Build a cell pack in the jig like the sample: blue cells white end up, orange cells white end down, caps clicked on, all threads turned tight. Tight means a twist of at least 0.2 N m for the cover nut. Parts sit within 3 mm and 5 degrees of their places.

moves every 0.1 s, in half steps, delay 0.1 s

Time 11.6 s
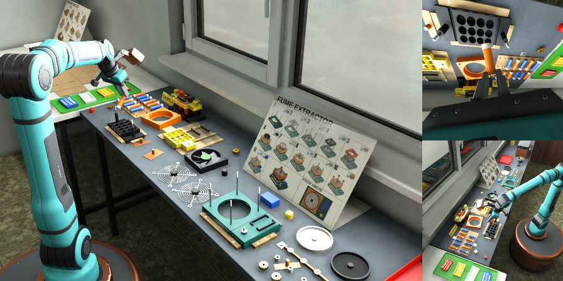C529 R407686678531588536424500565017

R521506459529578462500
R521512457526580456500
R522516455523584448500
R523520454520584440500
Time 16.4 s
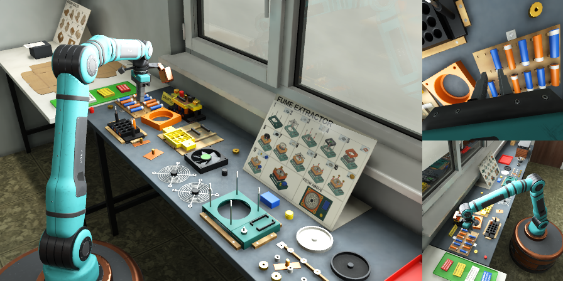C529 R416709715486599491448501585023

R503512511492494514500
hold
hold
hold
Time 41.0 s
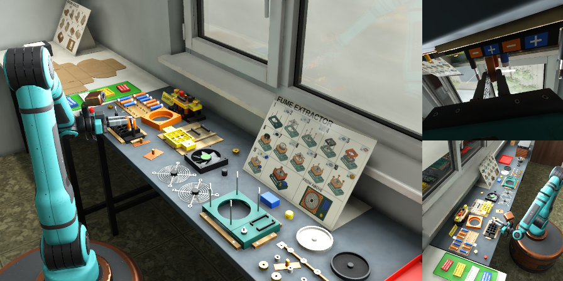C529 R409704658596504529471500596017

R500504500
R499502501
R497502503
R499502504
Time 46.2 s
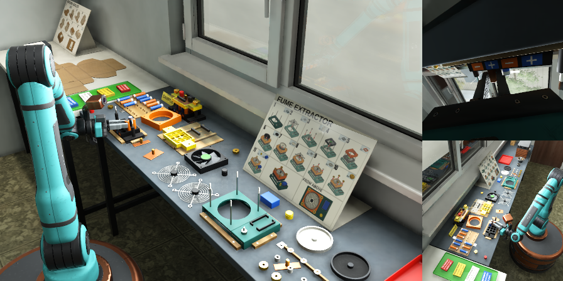C529 R409710659597506524476498597017

hold
hold
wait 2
R499498499500500500510
R500498497500500500506
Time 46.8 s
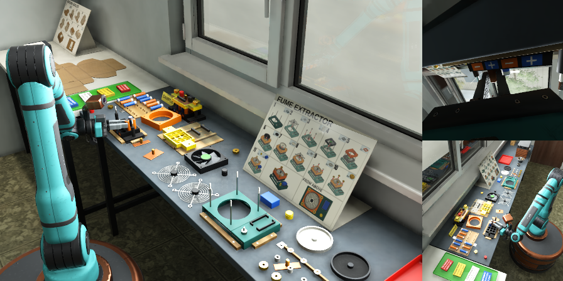C529 R409710659597506524476498597018

R500496497
R496490496500500503500
R489480498496500507500
R480464504491500524500
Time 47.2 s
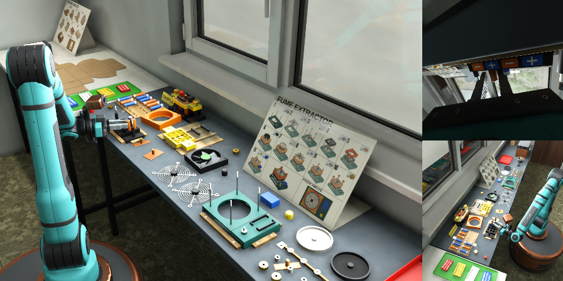C529 R409709659597507524476499597023

R471446514488500543500
R462436533483496569500
R453436554477490587500
R449446573473472592500
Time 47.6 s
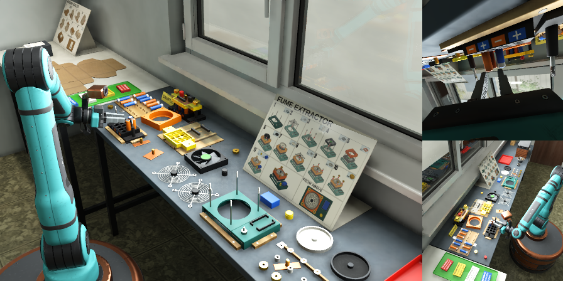C529 R405702662592533522476501597023

R448458583471454588500
R454470580473438573500
R462480571474428558500
R467486562475422545500
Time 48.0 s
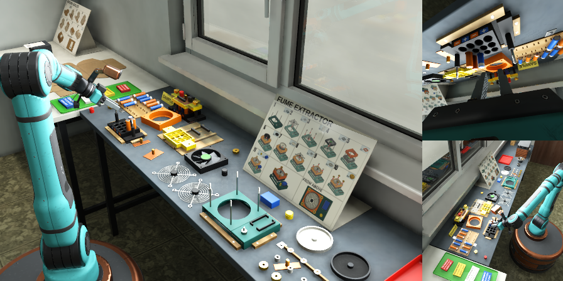C529 R398696673564572528458502591023

R473492556475420536500
R475498551470420532500
R477500549466418528500
R478502548460414523500
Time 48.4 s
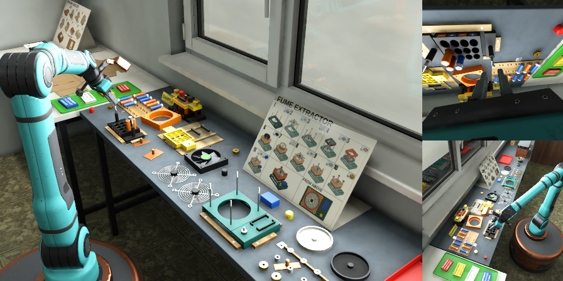C529 R393695682530588535423501564023

R477504549454408520500
R479506549448402515500
R481506550444398508500
R488508551442396501500
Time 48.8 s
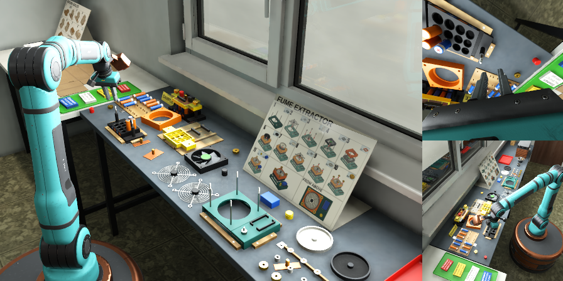C529 R389696691505598520402502519023

R494508551442394493500
R497510554447392484500
R501512558455390478500
R501514564466388477500
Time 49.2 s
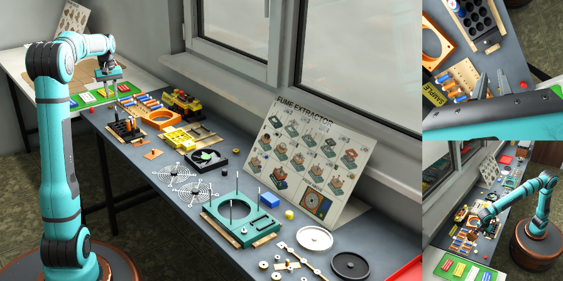C529 R388697700506599490408501460023

R503516571479386481500
R502520575490382488500
R502524578495380493500
R499530578500378497500
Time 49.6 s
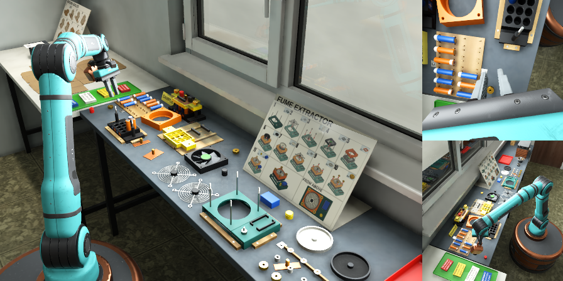C529 R388700711526596486451500413023

R501534579501378499500
R500538574501384499500
R501540566501394499500
R500536554501416499500
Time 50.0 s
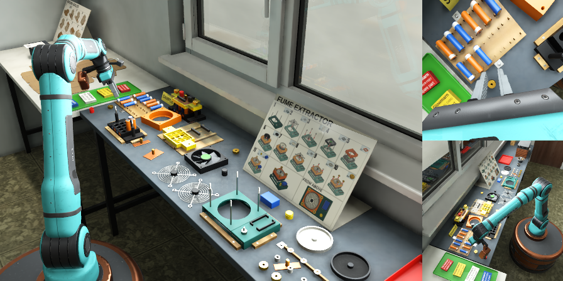C529 R388707725530595507525500403023

R500530538503440500500
R500520521503464500500
R499510510
R499502501500492500500
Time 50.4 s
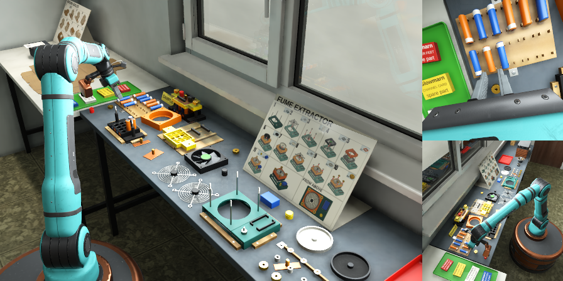C529 R388712732526595517555500417023

hold
hold
hold
R500512497500502500500
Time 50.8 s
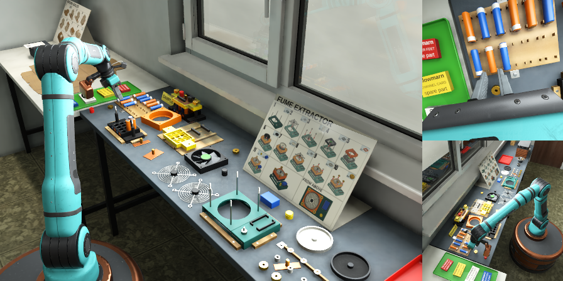C529 R388713732525595518557500418023

R500526497
R500536497
R500536497
R500528497
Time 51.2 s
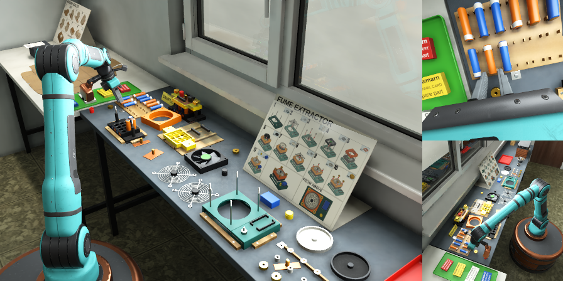C529 R388717732525595517556500417023

R499520499
hold
hold
hold
R499502499500500500477
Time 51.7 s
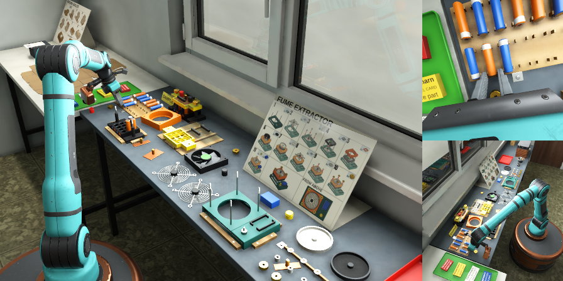C529 R388720732526595518556500417023

hold
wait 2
R500498497
R500490497
R500478497500502500500
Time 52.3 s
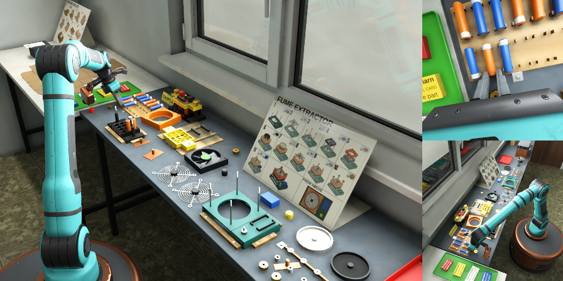C529 R388720732526595518556500417017

R500464497500504500500
R500450497500516500500
R503440497500532500500
R507430495500554500500
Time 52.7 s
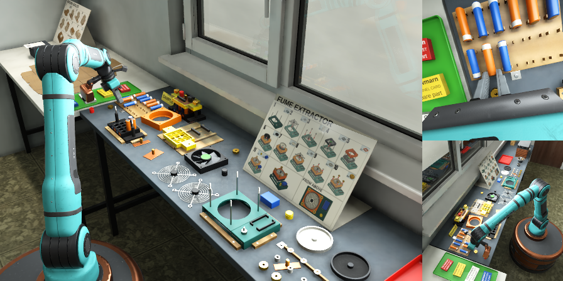C529 R389716732526595517554500416017

R511422488500578500500
R512416481500598500500
R513414471500610500500
R515418460500616497500
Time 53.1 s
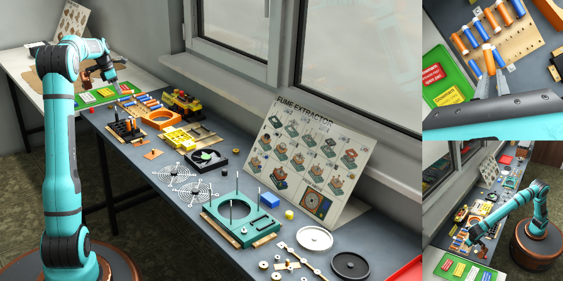C529 R390705731530595506519500402017

R515424448500618497500
R514434440500618500500
R514444431503616506500
R513454430510614512500
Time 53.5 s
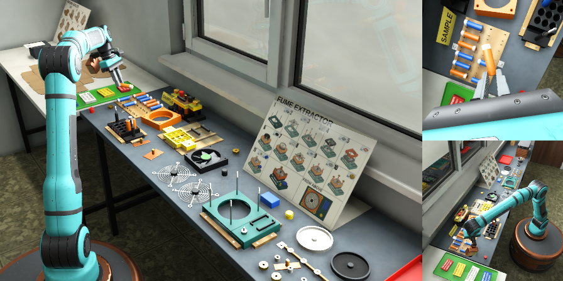C529 R393692724527595486455500411017

R510466430522610517500
R507474433536604520500
R507482439550600519500
R509486443560598514500
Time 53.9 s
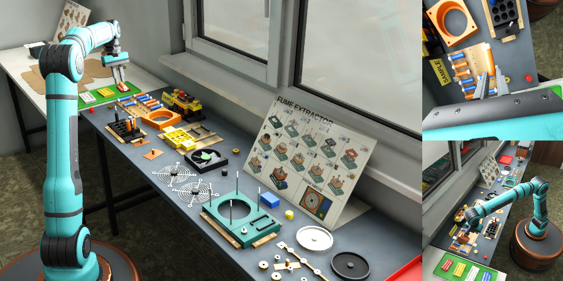C529 R395686712507599487408501461017

R512490446565596508500
R515494446568594500500
R517496445566590490500
R519498447563584482500
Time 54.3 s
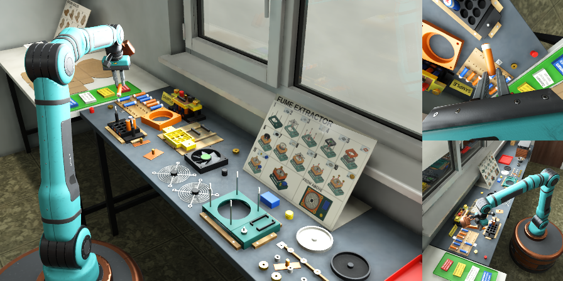C529 R397686703504598521401501516017

R519498450556578478500
R519498452548572474500
R518498454543568471500
R516500453537568466500
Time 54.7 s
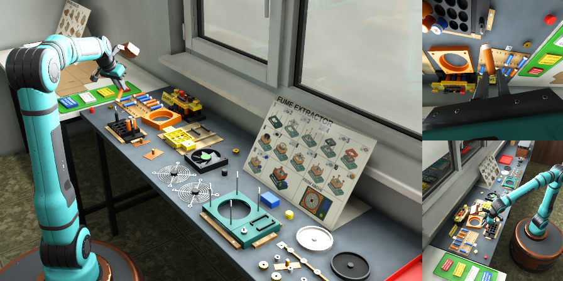C529 R401686696526587541415500553017

R516502450535568462500
R519502444532572456500
R520500437529578448500
R520500431526582442500
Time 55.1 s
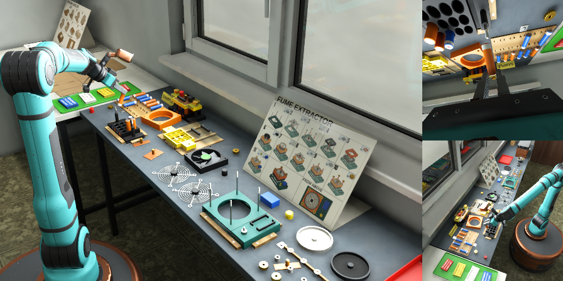C529 R404687688558571541442500582017

R515498430519582438500
R510498433513572441500
R503496446508558453500
R500496462503540467500
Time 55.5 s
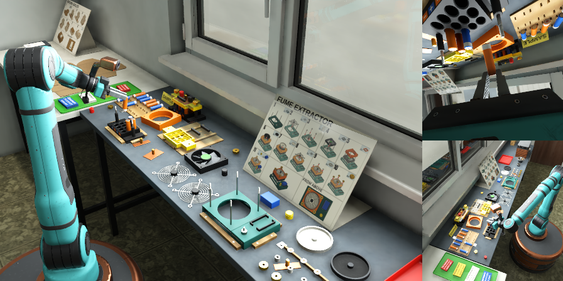C529 R407688675590541512487500599017

R499496477
R500496489498510490500
hold
hold
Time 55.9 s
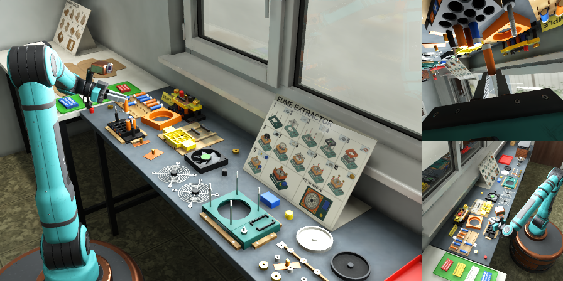C529 R408688672595532500500500600017

R499496499
hold
R499504499500500503500
R499516499
R499532499500502506500
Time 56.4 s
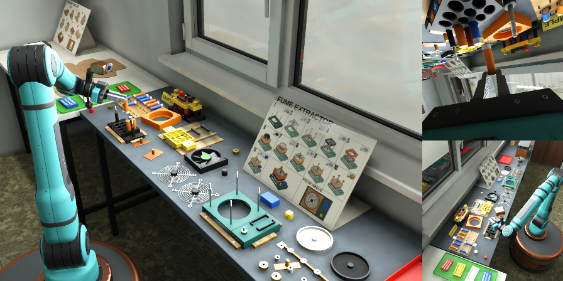C529 R407688672595531499501500600017

R499544499
R500546497
R500542497500500500500
R500532497
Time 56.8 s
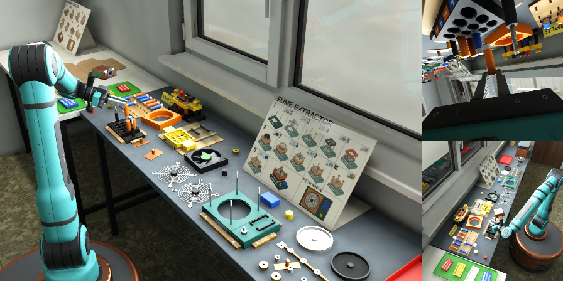C529 R408695672594533499501500600017

R499524499
hold
hold
hold
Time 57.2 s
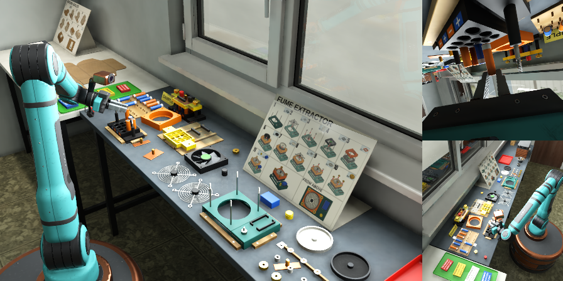C529 R408699672594533499501500600017

hold
R500500497
R500504497
R500508497
R499510499
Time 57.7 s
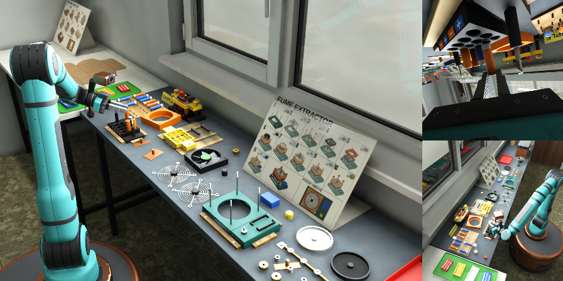C529 R408700672594533499501500600017

R499512499
R499514499
R499514499
R499512499
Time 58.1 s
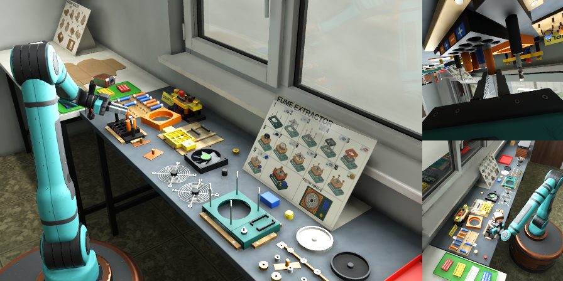C529 R408702672594533499501500600017

R499512499
R500512497
R500512497
hold
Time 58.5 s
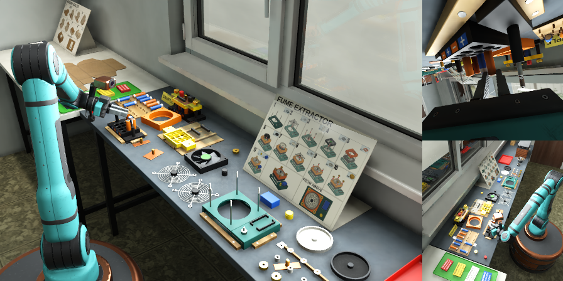C529 R408705672594533499501500600017

hold
R497498497
hold
hold
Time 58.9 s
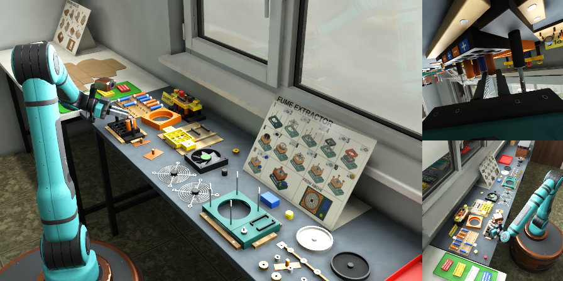C529 R408706672594533499501500600017

R499498499500498500510
R499498499500498500506
hold
hold
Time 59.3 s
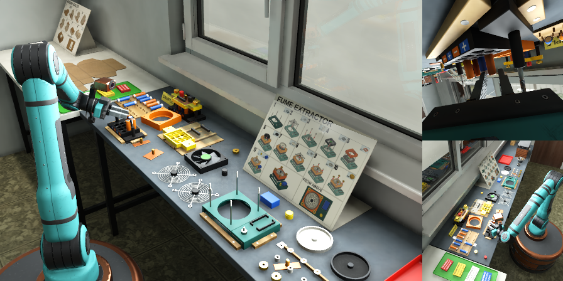C529 R408706672594533499501500600027

hold
hold
hold
hold
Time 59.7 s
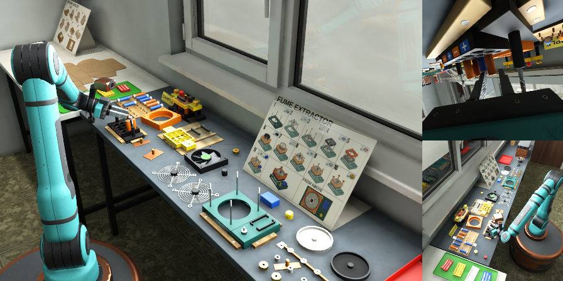C529 R408706672594533500500500600022

R497496497
R494488500500500503500
R489480506500500508500
R486468525501496523500
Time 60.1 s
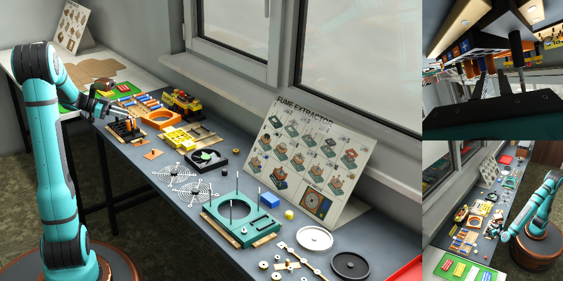C529 R407706672594533500500500600023

R481460550500490541500
R482462584499482564500
R484468615495472582500
R489482639490464594500
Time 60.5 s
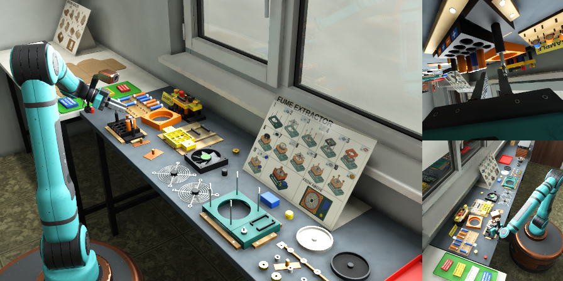C529 R405701679586551503496501600023

R494496655487458600500
R500510660482456600500
R505522657477456599500
R509532644473458595500
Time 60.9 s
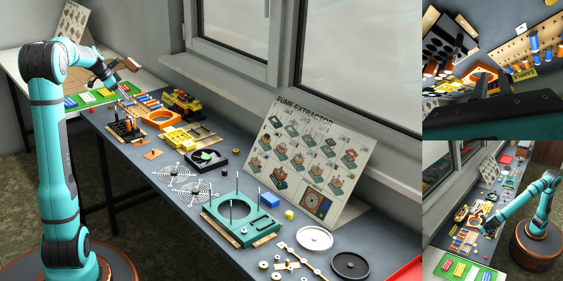C529 R403700702546588509476503597023

R511538630470460589500
R512544611468464579500
R513546593469468569500
R513542566475476551500
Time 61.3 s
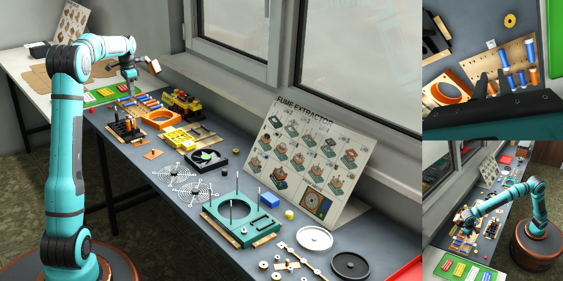C529 R405707726493600494451502587023

R510534542483484533500
R504520520491492519500
R502508507
hold
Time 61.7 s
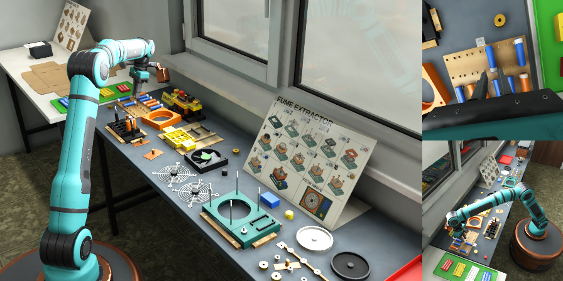C529 R407712734476596483444500583023

hold
hold
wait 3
R497498500
hold
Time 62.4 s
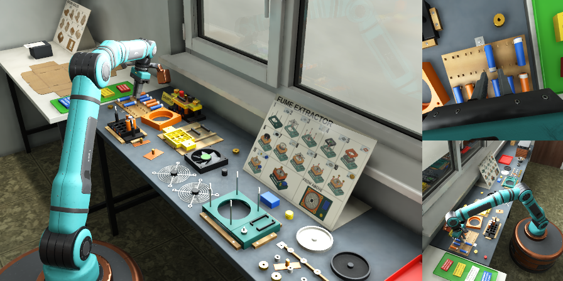C529 R407713734474595483444500583023

hold
hold
hold
R498510496503500494500
R497522494507500490500
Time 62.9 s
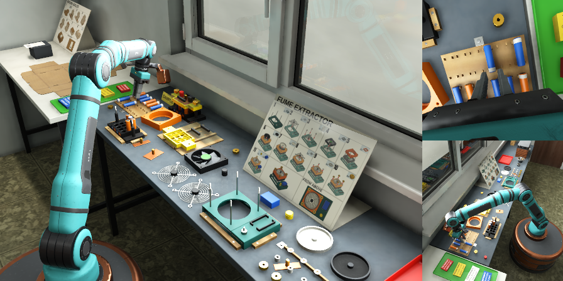C529 R407713734475595483444500583023

R495532493
R497532494
R499526499
R499520499
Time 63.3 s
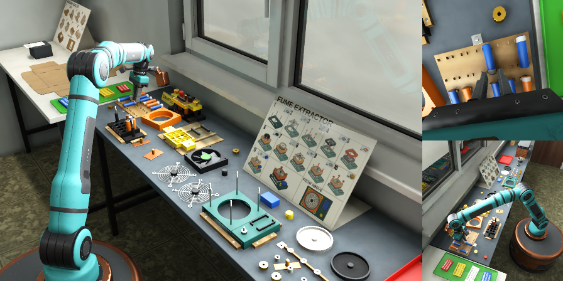C529 R406718734478596485443500583023

hold
hold
hold
R500502497500500500477
hold
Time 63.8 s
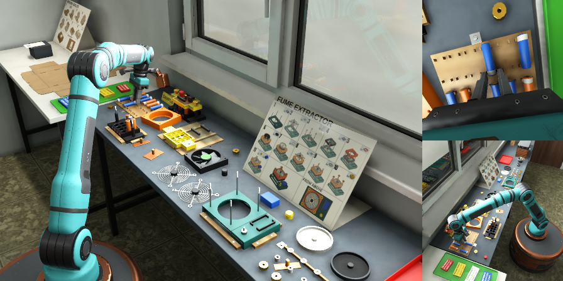C529 R406720734478597485443500582023

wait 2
R499498499
R499490499
R499478499501500499500
R498464496503500497500
